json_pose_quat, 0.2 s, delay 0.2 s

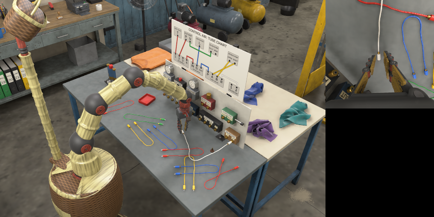R 669 -193 49, 5 8 -100, -83 56 0, 26. Base. Camera -584 -1046 1394, 61 50 -61, 62 -78 -2
{"arm": {"position": [0.669, -0.193, 0.049], "rotation": [0.041, -0.469, 0.882, 0.023], "gripper": 0.026}, "base": [0.000, 0.000, 0.000]}

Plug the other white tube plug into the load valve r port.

{"arm": {"position": [0.667, -0.194, 0.043], "rotation": [0.044, -0.467, 0.883, 0.023]}}
